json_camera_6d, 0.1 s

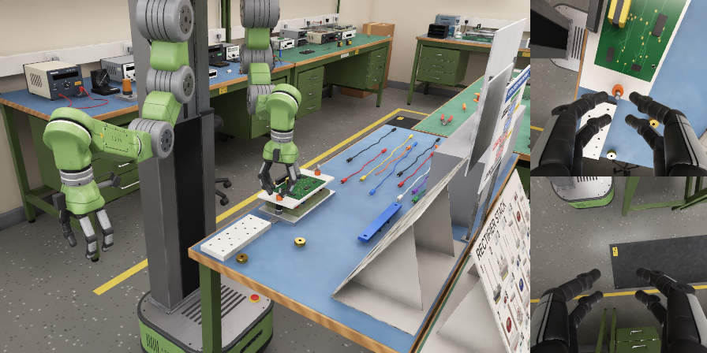R -377 143 946, -3 90 43, 77 30 -57, 49, tips 18 -33 147, 18 33 147, -18 32 146, -18 -32 147. L 38 36 1249, -4 91 42, 94 18 -30, 28, tips 19 22 147, 18 -23 147, -18 -18 146, -18 18 146. Base. Camera 1472, 3 -90 -43
{"right": {"position": [-0.377, 0.143, 0.946], "rotation": [0.642, -0.312, 0.700, 0.766, 0.295, -0.571], "gripper": 0.049, "thumb": [0.018, -0.033, 0.147], "index": [0.018, 0.033, 0.147], "middle": [-0.018, 0.032, 0.146], "ring": [-0.018, -0.032, 0.147]}, "left": {"position": [0.038, 0.036, 1.249], "rotation": [0.345, -0.385, 0.856, 0.938, 0.179, -0.297], "gripper": 0.028, "thumb": [0.019, 0.022, 0.147], "index": [0.018, -0.023, 0.147], "middle": [-0.018, -0.018, 0.146], "ring": [-0.018, 0.018, 0.146]}, "base": [0.000, 0.000, 0.000]}

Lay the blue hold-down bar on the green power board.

{"right": {"position": [-0.377, 0.142, 0.947], "rotation": [0.642, -0.313, 0.700, 0.766, 0.295, -0.571], "gripper": 0.049, "thumb": [0.018, -0.033, 0.147], "index": [0.018, 0.033, 0.146], "middle": [-0.018, 0.032, 0.146], "ring": [-0.018, -0.032, 0.146]}, "left": {"position": [0.063, 0.025, 1.246], "rotation": [0.369, -0.378, 0.849, 0.929, 0.183, -0.322], "gripper": 0.034, "thumb": [0.019, 0.025, 0.147], "index": [0.018, -0.026, 0.147], "middle": [-0.018, -0.023, 0.147], "ring": [-0.018, 0.024, 0.147]}, "base": [0.000, 0.000, 0.000]}
